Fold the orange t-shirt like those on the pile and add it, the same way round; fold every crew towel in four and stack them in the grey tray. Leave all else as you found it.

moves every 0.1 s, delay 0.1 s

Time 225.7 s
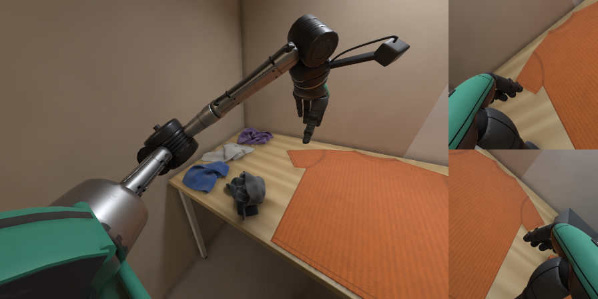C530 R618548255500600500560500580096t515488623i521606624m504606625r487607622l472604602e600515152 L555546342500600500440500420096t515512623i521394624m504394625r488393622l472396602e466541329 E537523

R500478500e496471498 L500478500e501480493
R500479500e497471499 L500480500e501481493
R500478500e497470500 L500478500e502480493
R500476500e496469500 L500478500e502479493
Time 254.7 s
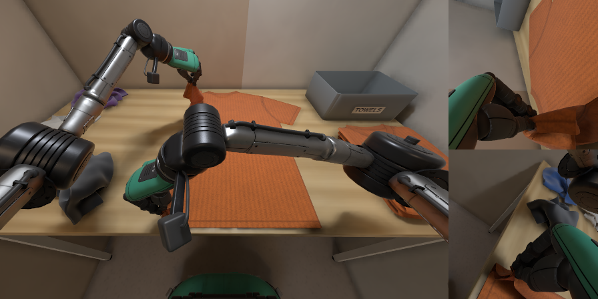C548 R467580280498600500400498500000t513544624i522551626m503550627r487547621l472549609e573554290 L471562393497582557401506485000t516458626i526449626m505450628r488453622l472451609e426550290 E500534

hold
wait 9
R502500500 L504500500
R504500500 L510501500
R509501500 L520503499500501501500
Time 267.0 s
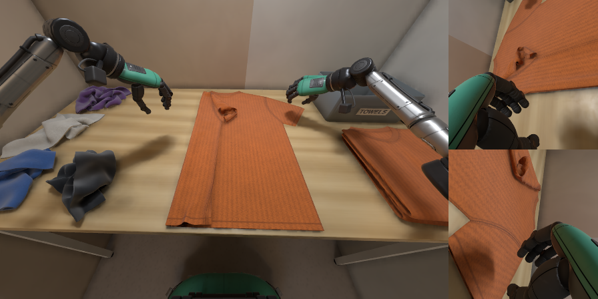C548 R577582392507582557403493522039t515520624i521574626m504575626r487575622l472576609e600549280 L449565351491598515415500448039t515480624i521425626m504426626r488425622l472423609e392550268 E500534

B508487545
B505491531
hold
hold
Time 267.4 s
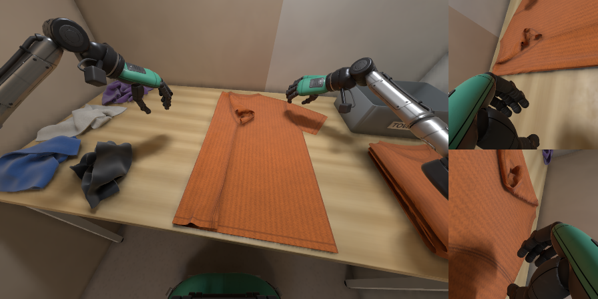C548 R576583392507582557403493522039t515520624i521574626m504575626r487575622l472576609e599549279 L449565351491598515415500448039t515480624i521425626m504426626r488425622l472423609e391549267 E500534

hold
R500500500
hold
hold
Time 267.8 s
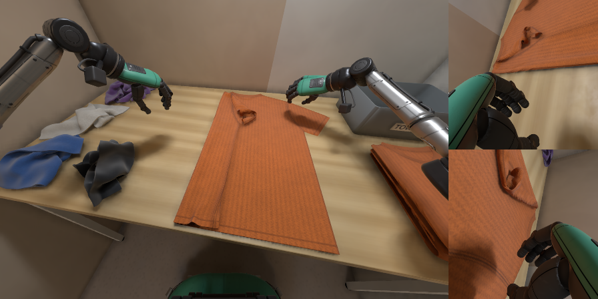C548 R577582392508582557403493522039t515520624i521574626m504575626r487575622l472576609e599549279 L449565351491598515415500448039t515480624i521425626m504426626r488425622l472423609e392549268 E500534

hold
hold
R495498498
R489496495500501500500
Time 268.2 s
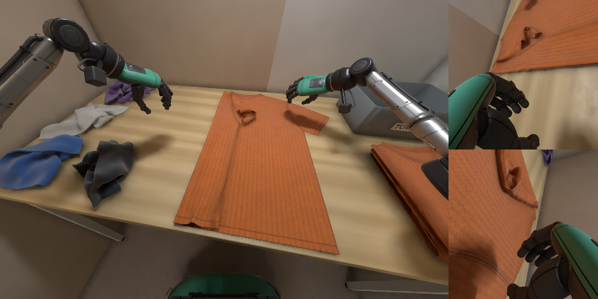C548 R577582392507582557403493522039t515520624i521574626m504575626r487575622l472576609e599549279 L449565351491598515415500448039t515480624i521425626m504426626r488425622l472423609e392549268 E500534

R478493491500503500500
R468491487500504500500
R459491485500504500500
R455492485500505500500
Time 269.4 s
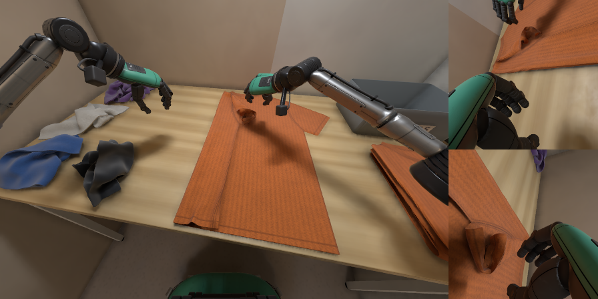C548 R533577382517582555408493538039t515520624i521574626m504575626r487575622l472576609e595550282 L449565351491598515415500448039t515480624i521425626m504426626r488425622l472423609e392549268 E500534

R475511502
R484507501
R493503500
hold
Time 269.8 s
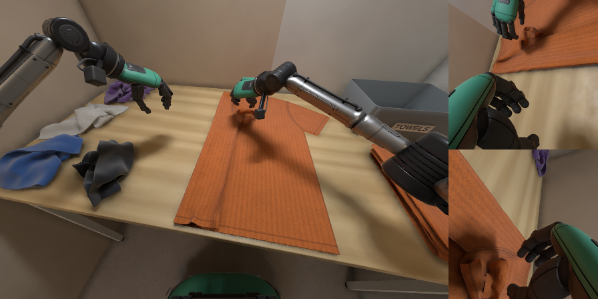C548 R520581383518582555408493540039t515520624i521574626m504575626r487575622l472576609e588551286 L449565351491598515415500448039t515480624i521425626m504426626r488425622l472423609e392549267 E500534

hold
R500504501
R500508502
R499514503
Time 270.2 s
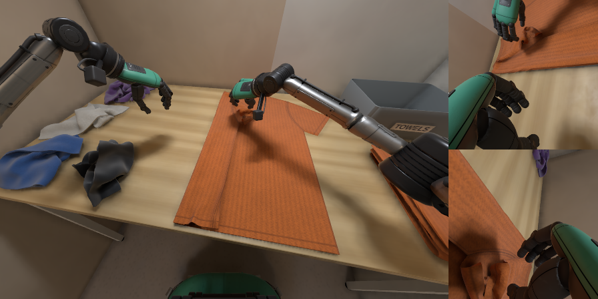C548 R519583384518582555408493539039t515520624i521574626m504575626r487575622l472576609e587552286 L449565351491598515415500448039t515480624i521425626m504426626r488425622l472423609e392549268 E500534

R498516504
R498519505
R499518505
R499515503
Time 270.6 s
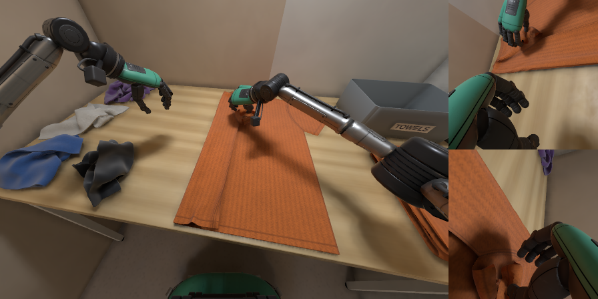C548 R518590385518582555408493539039t515520624i521574626m504575626r487575622l472576609e585554286 L449565351491598515415500448039t515480624i521425626m504426626r488425622l472423609e392549267 E500534

R499511502
hold
hold
hold
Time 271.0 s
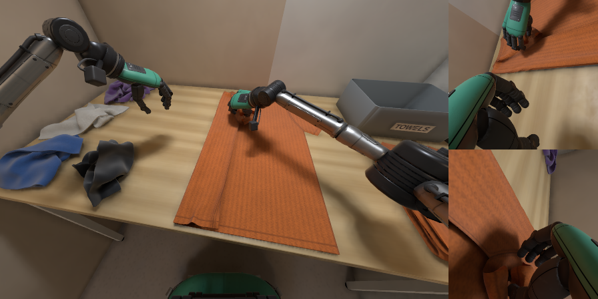C548 R518593386518582555408493539039t515520624i521574626m504575626r487575622l472576609e584556286 L449565351491598515415500448039t515480624i521425626m504426626r488425622l472423609e392549267 E500534

R500500500
hold
Rt500506500i500494500m500494500r500495500l501494500
hold
Ri500494500m500494500r500495500
Rt500504500i500494500m500494500r500495500l500495500
Rt500504500i500494500m500494500r500495500l500495500
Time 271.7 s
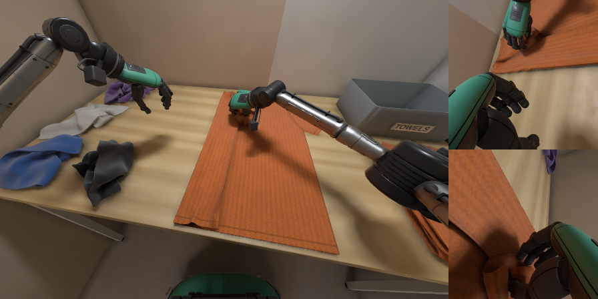C548 R518594386518582555408493539029t515525624i521569626m504569626r487570622l473571609e584556286 L449565351491598515415500448039t515480624i521425626m504426626r488425622l472423609e392549267 E500534

Rt500504500i500494500m500494500r500495500l500495500
Rt500505500i500494500m500494500r500495500l500495500
Rt500505500i500494500m500494500r500495500l500495500
Rt500505500i500494500m500494500r500495500l500495500
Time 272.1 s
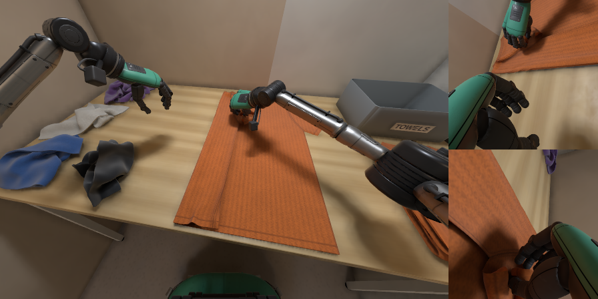C548 R518594386518582555408493539017t515529625i521561626m504562626r487564622l473565609e584556286 L449565351491598515415500448039t515480624i521425626m504426626r488425622l472423609e392549267 E500534

Rt500505500i500493500m500494500r500495500l500495500
Rt500505500i500493500m500494500r500495500l500495500
Rt500505500i500493499m500494499r500495500l500495500
Rt500505500i500493498m500494499r500494500l500495500
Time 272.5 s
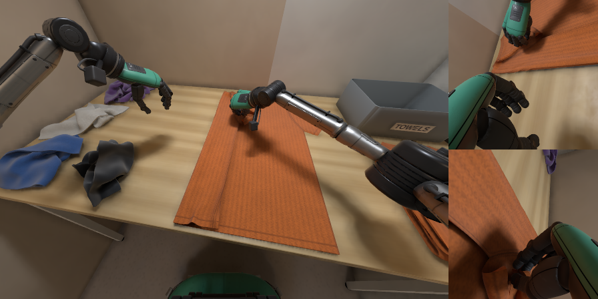C548 R518594386518582555408493539003t515535625i521553626m504554626r487557622l472558609e584556286 L449565351491598515415500448039t515480624i521425626m504426626r488425622l472423609e392549267 E500534

Rt500506499m500494499r500494500l500495500
Rt500508499r500494500l500495500
Rt501513496i499493497m500498498r500495500l500495500
Rt503529488i498484493m500493496
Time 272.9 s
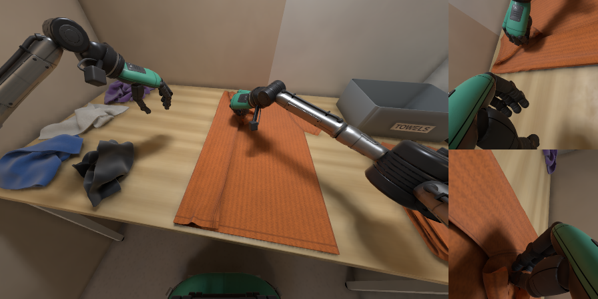C548 R518594386518582555408493539000t515536625i522551626m504549626r487551622l472553609e584556286 L449565351491598515415500448039t515480624i521425626m504426626r488425622l472423609e392549267 E500534

Rt506542476i496475488m501489493
Rt507545473i497472486m501487493
hold
Rm502488493
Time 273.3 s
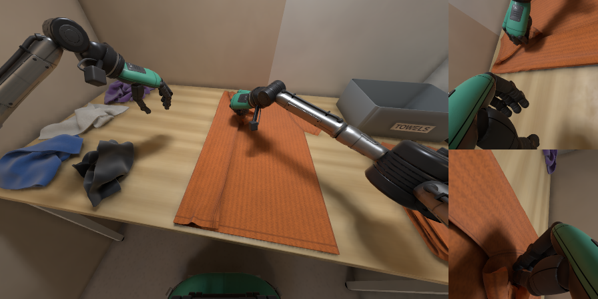C548 R518594386518582555408493539000t514539625i521550626m503549625r487547622l472549609e584556286 L449565351491598515415500448039t515480624i521425626m504426626r488425622l472423609e392549267 E500534

Ri496474486
Rt506545473
Rm500487493
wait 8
R501496500
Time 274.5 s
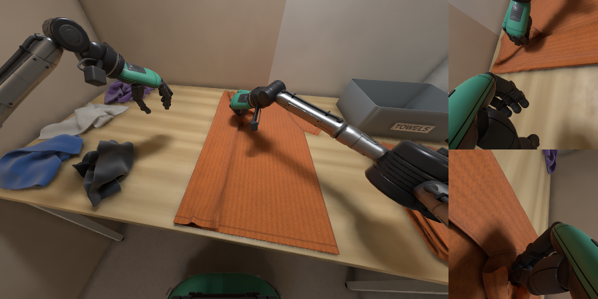C548 R518594386518582555408493539000t515540625i522551626m505549626r487547622l472549609e584556286 L449565351491598515415500448039t515480624i521425626m504426626r488425622l472423609e392549267 E500534

R503492501
R505486502
R508483504e504489502
R510483505
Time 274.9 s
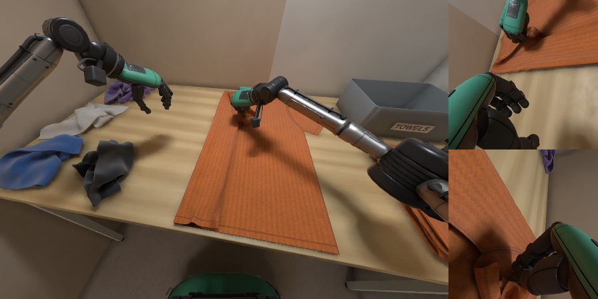C548 R519591387518582555408493539000t515540625i522551626m505549626r487547622l472549609e584555286 L449565351491598515415500448039t515480624i521425626m504426626r488425622l472423609e392549267 E500534

R513487506
R515490507
R518491508
R521493508
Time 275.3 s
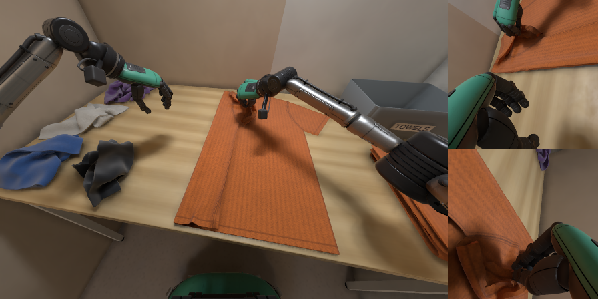C548 R525585390518582555408493539000t515540625i522551626m505549626r487547622l472549609e586552287 L449565351491598515415500448039t515480624i521425626m504426626r488425622l472423609e392549267 E500534

R521496508
R517498507
R511498505
hold
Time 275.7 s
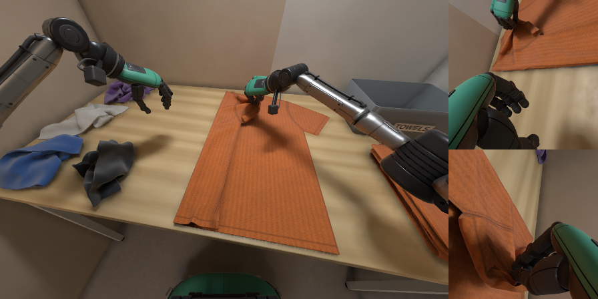C548 R532583393517582555408493539000t515540625i522551626m505549626r487547622l472549609e587551286 L449565351491598515415500448039t515480624i521425626m504426626r488425622l472423609e392549267 E500534

hold
R500500499
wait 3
R500500500
R500501500t504532483i497483492m500495496r499507501l498506501
R500503499t501503496i499506499m499513500r499517501l498518502
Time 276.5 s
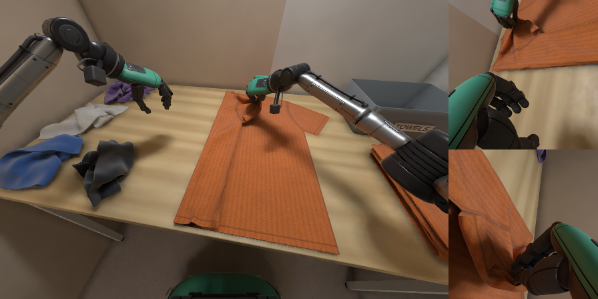C548 R533583393518582555408493539000t515540625i522551626m505549626r487547622l472549609e588550286 L449565351491598515415500448039t515480624i521425626m504426626r488425622l472423609e392549267 E500534

R500505499t500478500i500524500m499524500r499527501l500530500
R500507499t500472500i498527499m500528500r500525500
R500508499t500473501i498523499m500519500r502514499
R500509499t500488500i499509499r501507498l502506499
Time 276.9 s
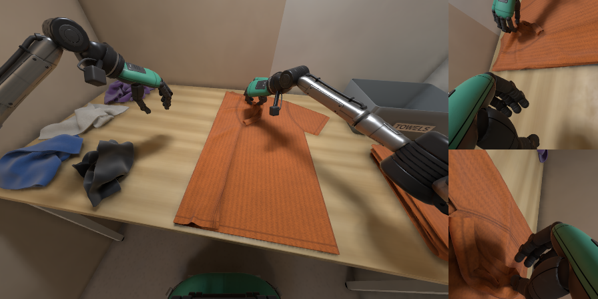C548 R533585393518582555408493539031t515525624i522571626m504571626r486573623l471576610e588551286 L449565351491598515415500448039t515480624i521425626m504426626r488425622l472423609e392549267 E500534

R501509499t500497500m500502500r501503499
R502509499
R503509500t500501500l500501500
R505508500
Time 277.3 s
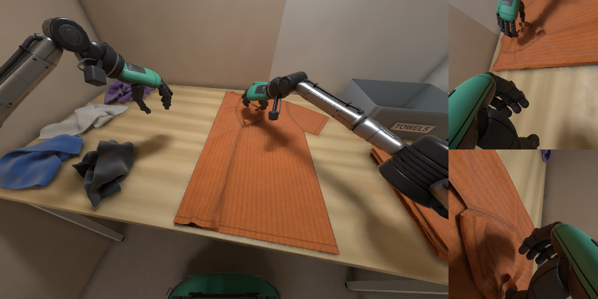C548 R533589393518582555408493539051t515513624i521580625m504580625r487579622l473581609e588553285 L449565351491598515415500448039t515480624i521425626m504426626r488425622l472423609e392549267 E500534

R506507501
R508505502
R509505502
R510504502
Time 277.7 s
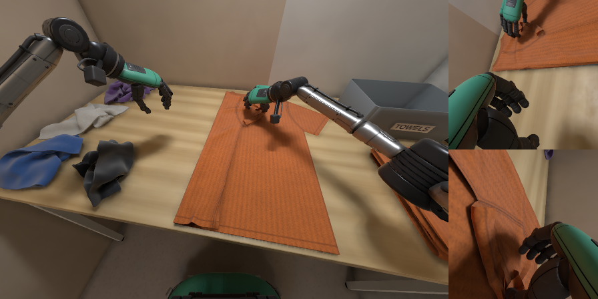C548 R535592393517582555408493539050t515514624i521580625m504580625r488580622l473582609e588554285 L449565351491598515415500448039t515480624i521425626m504426626r488425622l472423609e392549267 E500534

R510503502
R511502503
R512501504
R513501504
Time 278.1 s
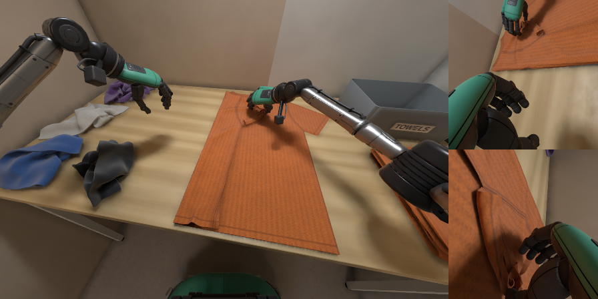C548 R540594394518582555408493539050t515514624i521580625m504580625r488580622l473582609e589555284 L449565351491598515415500448039t515480624i521425626m504426626r488425622l472423609e392549267 E500534

R514501505
R515501505
R515500505
R515500505
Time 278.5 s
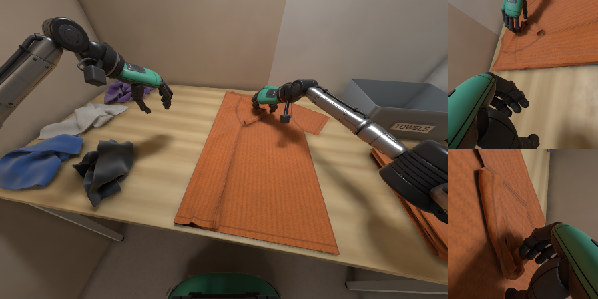C548 R545594396517582555408493539050t515514624i521580625m504580625r488580622l473582609e589555284 L449565351491598515415500448039t515480624i521425626m504426626r488425622l472423609e392549267 E500534

R514500505
R511500504
R508499504
R506499503
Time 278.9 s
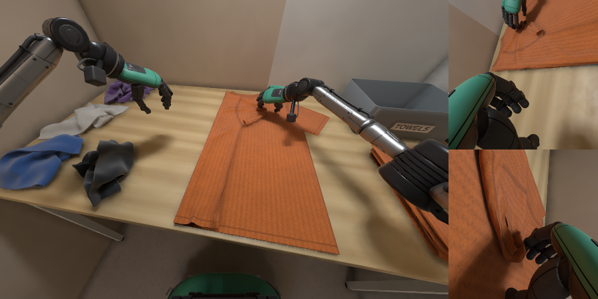C548 R551595398517582555408493539050t515514624i521580625m504580625r488580622l473582609e588554284 L449565351491598515415500448039t515480624i521425626m504426626r488425622l472423609e392549267 E500534

R504499502
hold
hold
hold
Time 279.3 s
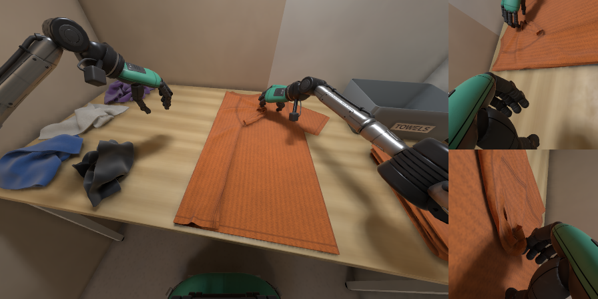C548 R553595399517582555408493539050t515514624i521580625m504580625r488580622l473582609e588554285 L449565351491598515415500448039t515480624i521425626m504426626r488425622l472423609e392549267 E500534

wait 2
R504495499
R509490498
R517482497e512490497
R523478496
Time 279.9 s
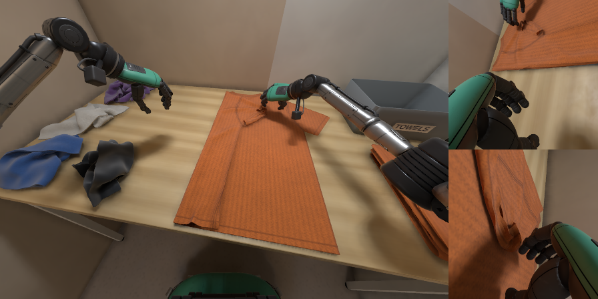C548 R555592399517582555408493539050t515514624i521580625m504580625r488580622l473582609e589554284 L449565351491598515415500448039t515480624i521425626m504426626r488425622l472423609e392549267 E500534

R526476493
R526478489
R526480484
R524483480
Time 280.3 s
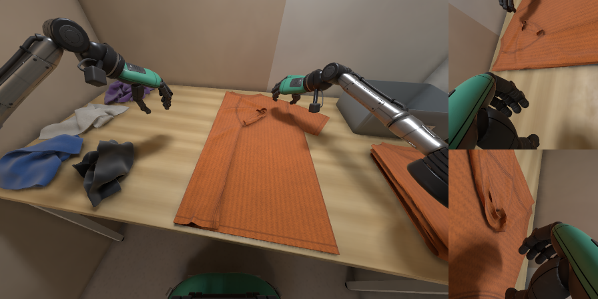C548 R564584397518582555408493539050t515514624i521580625m504580625r488580622l473582609e596550281 L449565351491598515415500448039t515480624i521425626m504426626r488425622l472423609e392549267 E500534

R519487482
R513492486
R507496493
hold
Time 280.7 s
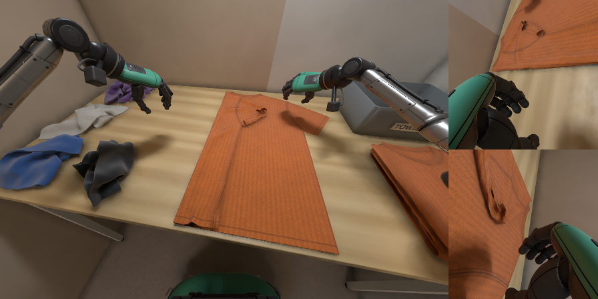C548 R573579389518582555408493539050t515514624i521580625m504580625r488580622l473582609e604549275 L449565351491598515415500448039t515480624i521425626m504426626r488425622l472423609e392549268 E500534

hold
hold
R495500500500502500500t500503500i500498500m500497500r500497500l500498500
R488501501500505500500t500505500i500495500m500495500r500495500l500496500
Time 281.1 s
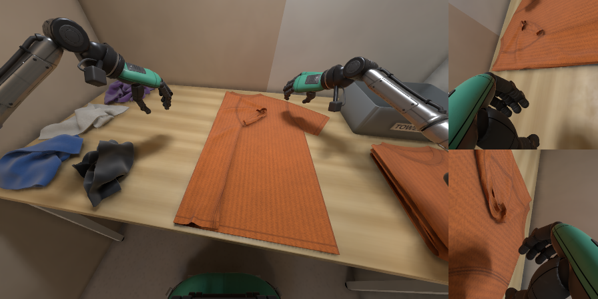C548 R573578389517582555408493539050t515514624i521580625m504580625r488580622l473582609e605549275 L449565351491598515415500448039t515480624i521425626m504426626r488425622l472423609e392549267 E500534

R478503503499510501500t500505500m500495500r500495500
R470504505498514501500t500504500i500496500m500495500r500495500l500496500
R465505506498516501500t500504500i500496500m500496500l500496500
R463505506498517502500i500499500m500499500l500496500
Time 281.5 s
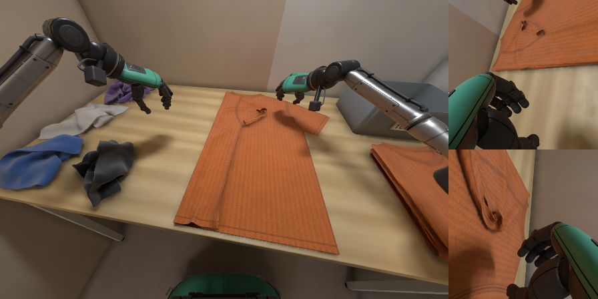C548 R564580390525583550416493553039t515519624i521574625m504573625r488573622l472577609e603549277 L449565351491598515415500448039t515480624i521425626m504426626r488425622l472423609e392549268 E500534

R463505506498517502500t501515497i500493499m500496499e479498516
R463505506499517502500t500501500i500500501m500499500
R464506505499517502500t500510498i500494499m500496499
R467505505498516502500t499494501i500502500m500501500
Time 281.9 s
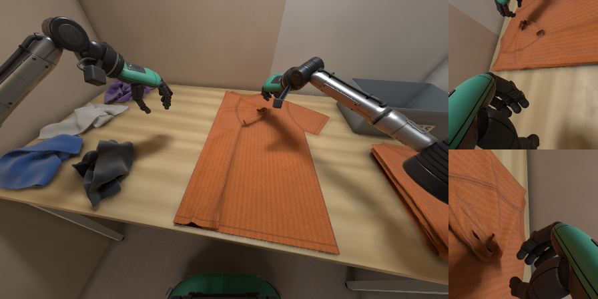C548 R549582392534585541431493572028t516527623i521571625m504570625r488572622l472574609e594548283 L449565351491598515415500448039t515480624i521425626m504426626r488425622l472423609e392549267 E500534

R475503504498512501500i500501500
R484502502499508500500
R492501500500504500500t500497501
hold
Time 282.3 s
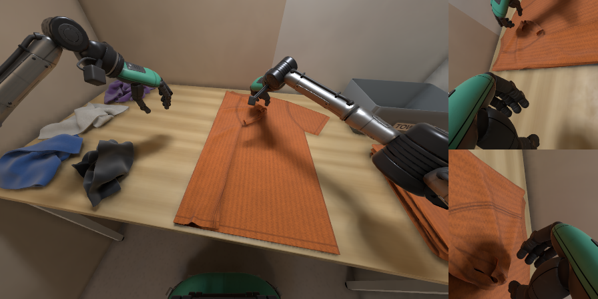C548 R541584394538586533443494582032t515524624i521571625m504571625r488572622l472574609e584549288 L449565351491598515415500448039t515480624i521425626m504426626r488425622l472423609e392549267 E500534

hold
hold
R500503500t500503500i500498500m500498500r500497500l500498500
R499506500t500505499m500499500r500496500l500496500
R497510500t501517496i500492498m500496499
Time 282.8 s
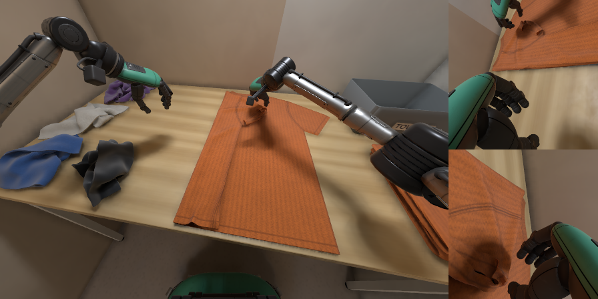C548 R540584394538586533444493582033t515523625i521571625m504571625r488572622l472573609e583549288 L449565351491598515415500448039t515480624i521425626m504426626r488425622l472423609e392549267 E500534

R496512500t500501500i500499500m500500501r500498500
R496513500t501509498i500495499m500497500
R496513501t500493502i500502501m500499501
R497510501t500503500i500499500m500498500
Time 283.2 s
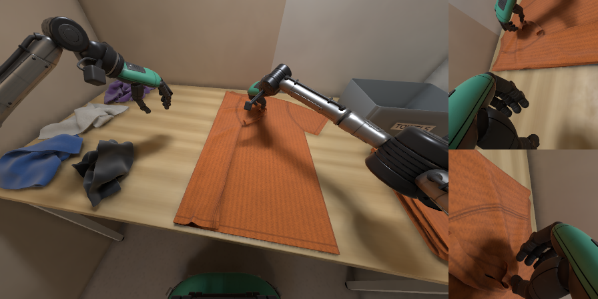C548 R539588394538586533444493582021t515532623i521567625m504569625r488568622l472570609e581551288 L449565351491598515415500448039t515480624i521425626m504426626r488425622l472423609e392549267 E500534

R498508500t499493501i500502501
Rt500496501
hold
hold
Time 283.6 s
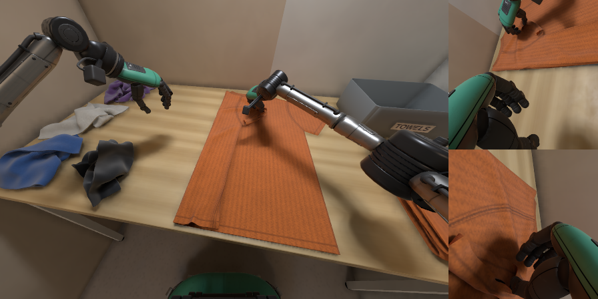C548 R537592394538586533444493582024t515528624i521567625m504567625r488568622l472570609e580552288 L449565351491598515415500448039t515480624i521425626m504426626r488425622l472423609e392549267 E500534

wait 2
Rt500504500i500497500m500497500r500497500l500497500
Rt500506500i500495500m500495500r500495500l500495500
Rt500506500i500495500m500495500r500495500l500495500
Rt500505500i500495500m500495500r500495500l500494500
Rt500505500i500495500m500495500r500495500l500494500
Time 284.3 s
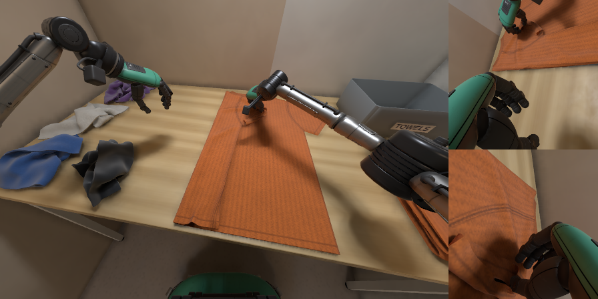C548 R537592394538586533444493582016t515532625i521563625m504563625r488564622l472566609e580552288 L449565351491598515415500448039t515480624i521425626m504426626r488425622l472423609e392549267 E500534

Rt500505500i500495500m500495500r500495500l500494500
Rt500505500i500494500m500495500r500495500l500494500
Rt500505500i500494500m500495500r500495500l500494500
Rt500505500i500494500m500495500r500495500l501494500
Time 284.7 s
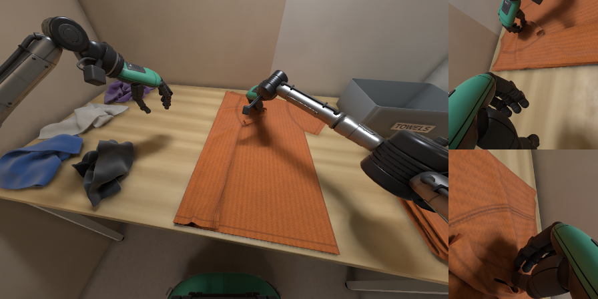C548 R537592394538586533444493582004t515537625i521557626m504557625r488558622l472558610e580552288 L449565351491598515415500448039t515480624i521425626m504426626r488425622l472423609e392549267 E500534

Rt500506500i500494500m500495500r500495500l501494500
Rt500506500i500494499m500495500r500494500l501494500
Rt500506499i500494498m500494499r500494500
Rt501511496i499492497m500497498
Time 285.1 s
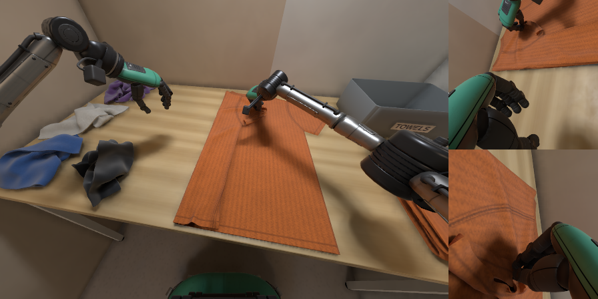C548 R537592394538586533444493582000t515542626i521552626m504551626r488551622l472551610e580552288 L449565351491598515415500448039t515480624i521425626m504426626r488425622l472423609e392549267 E500534

Rt503530487i497482492m501492496
Rt506543476i496475487m501488493
Rt507545473i495473485m501487493
hold
